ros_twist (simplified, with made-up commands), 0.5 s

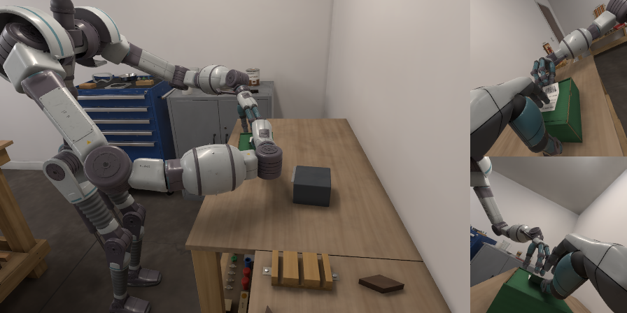R 719 -77 118, -7 82 -57, 4 57 82, 22, tips 21 37 153, 30 79 155, 6 80 154. L 685 66 95, 13 -28 -95, -42 86 -30, 89, tips 21 -3 153, 30 -113 155, 6 -113 155. Base. Camera 732 -1095 559, -9 89 -45, 100 7 -6

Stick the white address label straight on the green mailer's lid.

right_twist: {linear: {x: -0.001, y: -0.001, z: 0.000}, angular: {x: 0.00, y: 0.00, z: 0.00}}
right_gripper: {position: 0.023}
right_thumb: {thumb_x: 0.001, thumb_y: 0.000, thumb_z: 0.002}
right_index: {index_x: 0.000, index_y: 0.000, index_z: 0.000}
right_middle: {middle_x: 0.000, middle_y: 0.000, middle_z: 0.000}
left_twist: {linear: {x: -0.002, y: -0.001, z: -0.003}, angular: {x: 0.00, y: 0.00, z: -0.02}}
left_gripper: {position: 0.090}
left_thumb: {thumb_x: 0.000, thumb_y: 0.000, thumb_z: 0.000}
left_index: {index_x: 0.000, index_y: 0.000, index_z: 0.000}
left_middle: {middle_x: 0.000, middle_y: 0.000, middle_z: 0.000}
cmd_vel: {linear: {x: 0.000, y: 0.000}, angular: {z: 0.000}}
